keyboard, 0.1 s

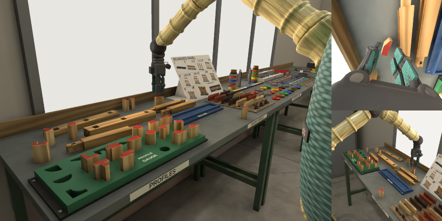R -39 261 1234, 0 100 0, 41 0 -91, 36. Base. Camera 354, 0 29 96, 100 -1 0

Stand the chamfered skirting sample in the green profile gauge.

> w1
